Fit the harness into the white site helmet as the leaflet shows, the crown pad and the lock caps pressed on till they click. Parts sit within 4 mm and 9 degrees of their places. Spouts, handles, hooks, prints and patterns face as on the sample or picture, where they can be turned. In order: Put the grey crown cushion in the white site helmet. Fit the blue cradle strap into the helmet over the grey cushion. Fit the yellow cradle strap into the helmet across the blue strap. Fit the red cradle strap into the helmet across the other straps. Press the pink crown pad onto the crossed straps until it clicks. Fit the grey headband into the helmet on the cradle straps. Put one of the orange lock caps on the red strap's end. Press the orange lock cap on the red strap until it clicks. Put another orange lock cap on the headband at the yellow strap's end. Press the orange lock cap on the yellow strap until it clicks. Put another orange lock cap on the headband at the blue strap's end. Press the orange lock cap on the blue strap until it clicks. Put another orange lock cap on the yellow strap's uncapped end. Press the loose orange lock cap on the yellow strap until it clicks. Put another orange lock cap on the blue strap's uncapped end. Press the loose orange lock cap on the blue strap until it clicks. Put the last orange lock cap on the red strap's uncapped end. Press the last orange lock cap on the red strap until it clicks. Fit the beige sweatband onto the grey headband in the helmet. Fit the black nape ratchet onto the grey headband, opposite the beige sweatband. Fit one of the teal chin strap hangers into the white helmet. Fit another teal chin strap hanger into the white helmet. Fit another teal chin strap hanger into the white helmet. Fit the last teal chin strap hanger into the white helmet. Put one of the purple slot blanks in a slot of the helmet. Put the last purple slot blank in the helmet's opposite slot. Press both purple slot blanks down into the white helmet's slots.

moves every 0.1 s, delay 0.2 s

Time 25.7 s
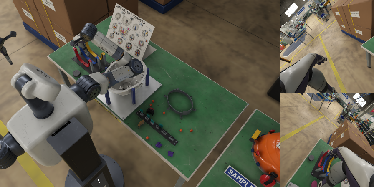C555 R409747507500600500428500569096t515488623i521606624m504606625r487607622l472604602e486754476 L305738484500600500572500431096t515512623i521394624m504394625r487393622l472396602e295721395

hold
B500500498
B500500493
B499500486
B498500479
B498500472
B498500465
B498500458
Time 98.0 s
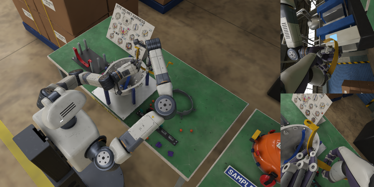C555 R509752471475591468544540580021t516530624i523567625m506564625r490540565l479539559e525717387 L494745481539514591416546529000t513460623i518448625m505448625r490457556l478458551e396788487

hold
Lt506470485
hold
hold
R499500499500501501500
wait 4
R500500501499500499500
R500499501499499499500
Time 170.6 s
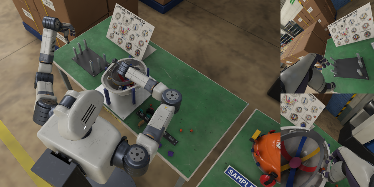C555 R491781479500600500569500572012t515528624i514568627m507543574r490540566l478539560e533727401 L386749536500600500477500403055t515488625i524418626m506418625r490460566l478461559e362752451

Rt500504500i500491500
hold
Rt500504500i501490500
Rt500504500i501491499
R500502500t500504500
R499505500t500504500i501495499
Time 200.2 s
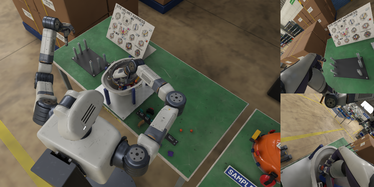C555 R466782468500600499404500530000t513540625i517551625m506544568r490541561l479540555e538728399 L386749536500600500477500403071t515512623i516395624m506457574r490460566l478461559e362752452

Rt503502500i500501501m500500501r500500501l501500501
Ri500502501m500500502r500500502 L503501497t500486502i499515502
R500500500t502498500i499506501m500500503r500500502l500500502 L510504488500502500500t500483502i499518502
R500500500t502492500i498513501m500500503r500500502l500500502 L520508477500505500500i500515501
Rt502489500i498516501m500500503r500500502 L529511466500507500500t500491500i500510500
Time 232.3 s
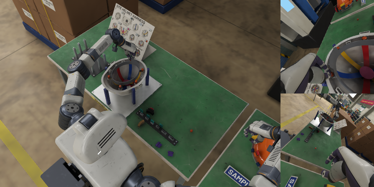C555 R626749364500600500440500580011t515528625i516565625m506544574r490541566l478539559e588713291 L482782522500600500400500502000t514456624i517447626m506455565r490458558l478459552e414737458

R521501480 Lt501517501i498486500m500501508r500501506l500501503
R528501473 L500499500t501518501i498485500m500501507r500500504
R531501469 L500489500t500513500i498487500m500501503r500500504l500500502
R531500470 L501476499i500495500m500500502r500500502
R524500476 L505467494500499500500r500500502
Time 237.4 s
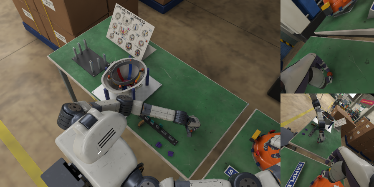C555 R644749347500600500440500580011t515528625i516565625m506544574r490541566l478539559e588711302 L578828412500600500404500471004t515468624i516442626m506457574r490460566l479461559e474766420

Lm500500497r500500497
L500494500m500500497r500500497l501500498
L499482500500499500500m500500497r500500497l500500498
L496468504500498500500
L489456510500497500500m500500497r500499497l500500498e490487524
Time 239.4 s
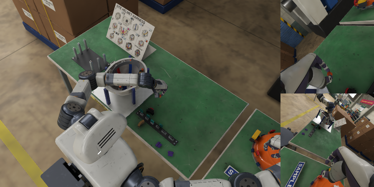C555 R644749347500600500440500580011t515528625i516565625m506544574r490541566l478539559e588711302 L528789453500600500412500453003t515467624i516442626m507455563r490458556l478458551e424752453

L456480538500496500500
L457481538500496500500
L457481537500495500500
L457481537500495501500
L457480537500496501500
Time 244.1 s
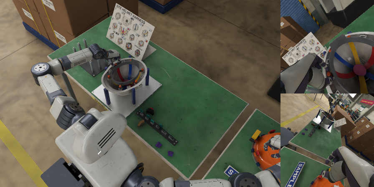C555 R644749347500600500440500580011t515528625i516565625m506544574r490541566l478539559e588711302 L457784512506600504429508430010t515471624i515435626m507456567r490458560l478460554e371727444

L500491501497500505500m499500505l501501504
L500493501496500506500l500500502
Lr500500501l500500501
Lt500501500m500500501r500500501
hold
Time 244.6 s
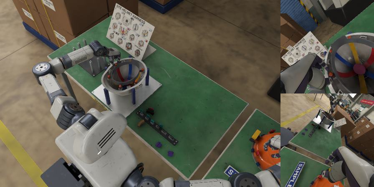C555 R644749347500600500440500580011t515528625i516565625m506544574r490541566l478539559e588711302 L457781512502600501428502430010t515471624i515435626m506457573r490460565l479461559e373728445

hold
L499500500500500501500t500495500i501506500
Lt500495500
Li501507500
Lt500496500i500506500
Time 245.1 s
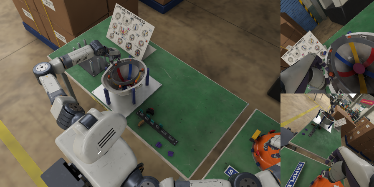C555 R644749347500600500440500580011t515528625i516565625m506544574r490541566l478539559e588711302 L457781512500600500428500430009t515471624i515436626m506457574r490460566l478461559e374728445

Lt500496500i500506500
Lt500496500i501507499
L500502500t500496500
L500505500t500496500
L499509499t500496500i500501500
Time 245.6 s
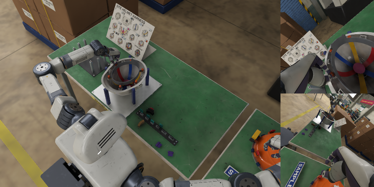C555 R644749347500600500440500580011t515528625i516565625m506544574r490541566l478539559e588711302 L457781512500600500428500430000t515464624i516446626m506457574r490460566l478461559e374728445

L499511499t500495500i500499500
L498514498t500497499i500503499
L498518499t501493497i501507497m500500498r500500498l501499499
L497520499m500500497r500500497l501499498
L497522499m500500497l501500497
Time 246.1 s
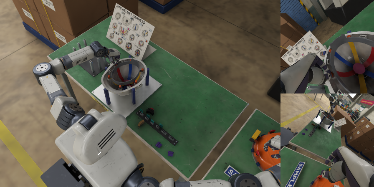C555 R644749347500600500440500580011t515528625i516565625m506544574r490541566l478539559e588711302 L457782512501600502428502430000t514460624i516447626m506457574r490460566l478461559e374728445

Lt502493498i502508498m500500497r500500497l500500498
L497520498t502492497i502509497m500500497r500500497l500500498
L497514499t502491497i502510496m500500497l500499498
L498508499t502490496i502511495m500500497r500499497l501499498
L499503499t502489496i502512495m500500497l500499498
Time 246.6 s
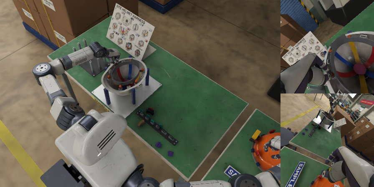C555 R644750346500600500440500580011t515528625i516565625m506544574r490541566l478539559e588711302 L457783512502600503429503430000t515460624i517449625m506457569r490460561l479460556e373728445

L499499499t502488496i502514495m500500497r500499498l500499498
L500499499t501488496m500500497r500499498l500499498
Li500514494m500499498r500499498l500499498
Lt502488496m500499498r500499498
Lt502488496i501512495
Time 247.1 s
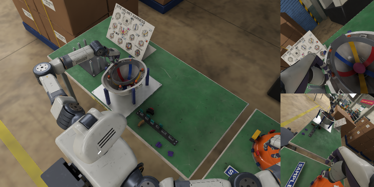C555 R644749347500600500440500580011t515528625i516565625m506544574r490541566l478539559e588711302 L456782512500600500428500430000t515459624i519450625m506456565r490459558l478459552e374728445

Lt502494498i501506498m500499500
Lm500500502r500500501l501501502
Lm500500503
L500500500t501498499i500501499m500501504r500501504l501501503
Lt501506500i499492500m500500506r500501504l501501504
Lt501511500i498484501m500500506r500503504l500501503
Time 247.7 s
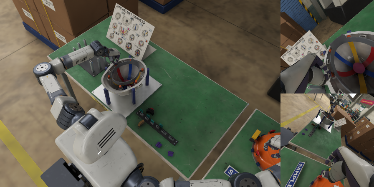C555 R644749347500600500440500580011t515528625i516565625m506544574r490541566l478539559e588711302 L457782512500600500428500430000t514460624i517449625m506455566r490458558l479459553e374728445

Lt501511501i498487501m500500503r500501505
Li499492500m500500502r500500505l500500502
Lm500500502
Ll500500502
hold
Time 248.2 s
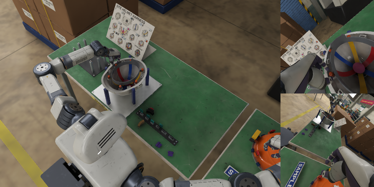C555 R644749347500600500440500580011t515528625i516565625m506544574r490541566l478539559e588711302 L457782512500600500428500430010t515471624i515436626m506456572r490460565l479460557e374728445

Lm500501501
Ll500501501
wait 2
L500495500
L500490500
L500490500
hold
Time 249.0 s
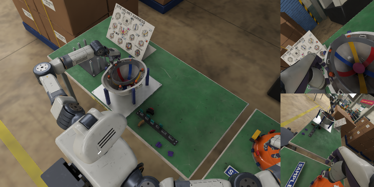C555 R644749347500600500440500580011t515528625i516565625m506544574r490541566l478539559e588711302 L457781512500600500428500430011t515472625i515435625m506456575r490460566l478461559e374728445

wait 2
Li500499500
Lt500504501i500493502m500500504
Lt500516502i499480502m499497520
Lt500530501i505469501m498475542
Lt500534498i506469498m499451545
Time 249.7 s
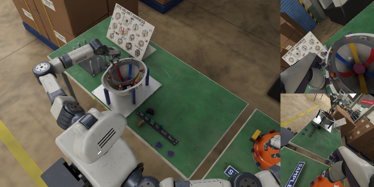C555 R644749347500600500440500580011t515528625i516565625m506544574r490541566l478539559e588711302 L457779512500600500428500430011t515472625i515435625m506456575r490460566l478461559e374728445

Lt500525496i508481497m501443528
Li505490497m502464508
Lm502481500
hold
Lm500496500
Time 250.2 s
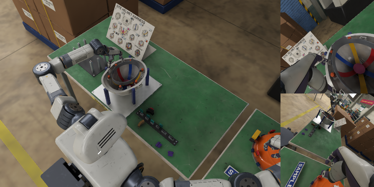C555 R644749347500600500440500580011t515528625i516565625m506544574r490541566l478539559e588711302 L457779512500600500428500430092t515509624i522399626m505405626r490460566l478461559e374728445

hold
hold
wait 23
L501489498501504501500t500494501i500502500m500503500
L503479493501508501500t500483501i500510500m500512500
L508473483502511502500t500484501
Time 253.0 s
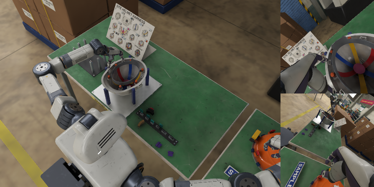C555 R644749347500600500440500580011t515528625i516565625m506544574r490541566l478539559e588711302 L457779512500600500428500430096t515512623i523397625m506394625r490460566l478461559e374728445

L512477471502513502500t500487500i500506499m500512500
L518484459503516502500t500487500i501508499m500512500
L522491450504519502500t500485500i500511500m500512500
L523499446504519502500t500486500i500511500m500512500
L524504445504519502500t500489500i500512500m500512500
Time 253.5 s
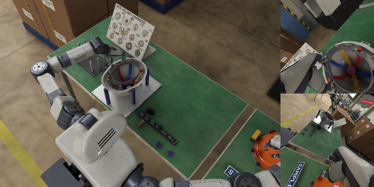C555 R644749347500600500440500580011t515528625i516565625m506544574r490541566l478539559e588711302 L462769500497600505415500447062t515489624i524412626m506413625r490460566l478461559e372725445

L524507445503519502500t500493500i500512500m500512500e503500502
L524509445503520501500t500499500i500511500m500505500
L523510446504520501500t500498500i500506500m500506500
L522511447504519500500t500499500i500501500m500502500r500500499
L522511447504519500500t501493499i500502499m500505499r500500498l501500499
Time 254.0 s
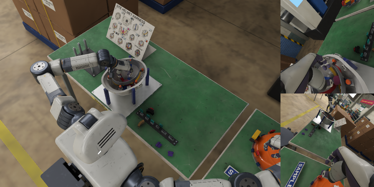C555 R644749347500600500440500580011t515528625i516565625m506544574r490541566l478539559e588711302 L474771474497599513402500478033t515477624i524430626m506428626r490460566l478461559e372725445

L523512445504520500500t500498499m500502499r500500499l501500500
L523515447504520500500t501494499i500505499m500504499r500500499l500500499
L522520448504519500500t500502501i500500501m500500501r500500501l500500501
L520526451504519499500i500499501m500499501
L518532456504519499500
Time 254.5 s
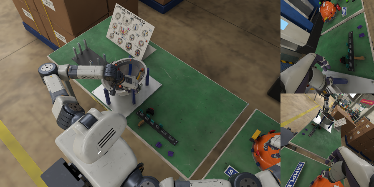C555 R644749347500600500440500580011t515528625i516565625m506544574r490541566l478539559e588711302 L485776451501598520400500507024t515472624i524433625m506433625r490460565l479461559e378731448

L516539461503520499500
L514545466503520498500
L510550474504519498500e512522497
L507554481504519498500
L504555488504518497500
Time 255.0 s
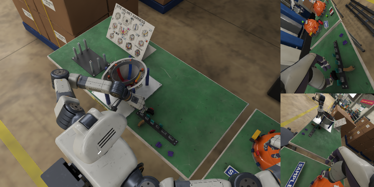C555 R644749347500600500440500580011t515528625i516565625m506544574r490541566l478539559e588711302 L495795429511596525409500542027t515474625i524432626m506432626r490460566l479461560e388745449

L502553493503517497500
L500543497502514498500
L500531499502511498500
L499516500
L499506500
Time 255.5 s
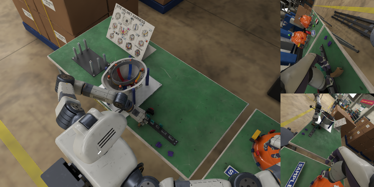C555 R644749347500600500440500580011t515528625i516565625m506544574r490541566l478539559e588711302 L497819424522594526424500565027t515474625i524432626m506432626r490460566l479461560e392753447

hold
hold
hold
L500505500499500501500t500494500i500506500m500506500
L500511499
L500513499499499501500t500494500i500506500m500506500
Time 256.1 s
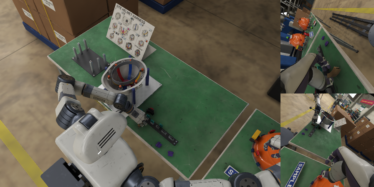C555 R644749347500600500440500580011t515528625i516565625m506544574r490541566l478539559e588711302 L497822425523594526426500567027t515474625i524432626m506432626r490460566l479461560e392754447

L500511499t500494500i500506500m500506500
L500507500t500495500i500506500m500506500
Lt500499500i500507500m500506500
Lt501493497i499503498m500502498r500500499l500500499
Lt502485495i499505497m500505497r500500497l500500498
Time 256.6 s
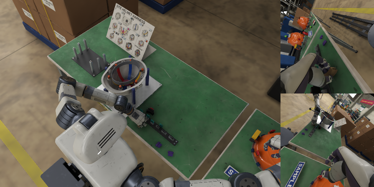C555 R644749347500600500440500580011t515528625i516565625m506544574r490541566l478539559e588711302 L497826424522594525426500567011t515467625i524441626m506440626r490460566l479461560e393756446

Lt502479493i498507497m499506496l501500497
Lt502481493i499508497r500500497
Lt502482494m499508497r500500497l501499497
hold
Lm500508496r499500497l500500498
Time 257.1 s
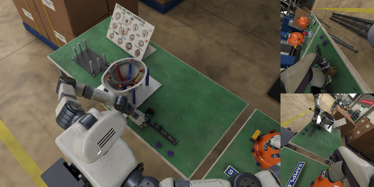C555 R644749347500600500440500580011t515528625i516565625m506544574r490541566l478539559e588711302 L497827424522594525426500567009t515465624i524441625m506441625r491460562l479461556e393756446

L500496500500499500500r499500497l500500498
L500486500500497500500
L500473500500492500500r500499497l500499498
L500462501500486500500
L499456502500482500500
L497453504500480500500r500499499l500499499
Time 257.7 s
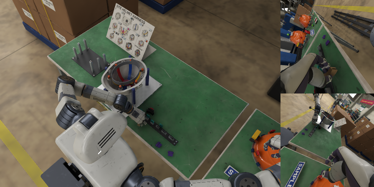C555 R644750347500600500440500580011t515528625i516565625m506544574r490541566l478539559e588711302 L497820424520594526421500562009t515465624i524441625m506441625r490459558l479460553e392755446

L495454507500480500500
L493455510500480500500
L491457514501480500500t503483494r500499499l500499499
L488459518501480500500
L486462521500480500500
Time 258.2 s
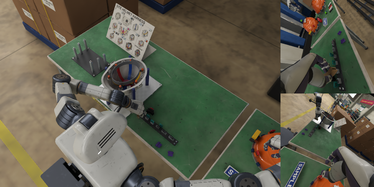C555 R644749347500600500440500580011t515528625i516565625m506544574r490541566l478539559e588711302 L494800427512594531407500536009t515465624i524441625m506441625r490458557l478459552e388751446

L483465525500480500500
L481470528500480500500
L478473531500480500500
L477478533500480500500
L476481534500480500500
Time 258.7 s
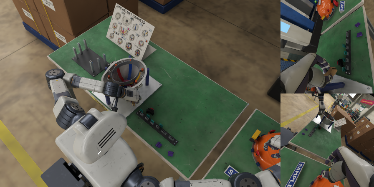C555 R644750347500600500440500580011t515528625i516565625m506544574r490541566l478539559e588711302 L485781439500594534400500499009t515465624i524441625m506441625r490458556l478458551e383743447

L475485536500480501500
L475487537500480501500
L475489537500481500500
L474489538501480500500
L473492538501480500500
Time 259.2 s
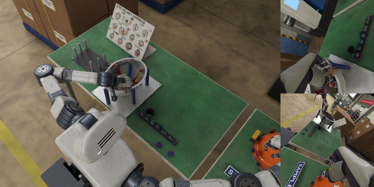C555 R644749347500600500440500580011t515528625i516565625m506544574r490541566l478539559e588711302 L473772456489594531406500466009t515465624i524441625m506441625r490458556l478458551e374731445

L474494538501480500500
L476500535500482501500
L480505529500484501500
L486511520500488500500
L493515511501491500500
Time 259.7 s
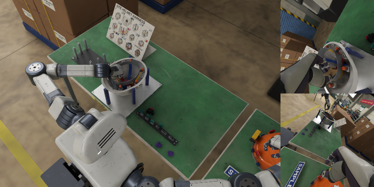C555 R644749347500600500440500580011t515528625i516565625m506544574r490541566l478539559e588711302 L460770473479594527421500438009t515465624i524441625m506441625r490458556l478458551e367723441

L497514504
L500508501500498500500
L500502500
hold
hold
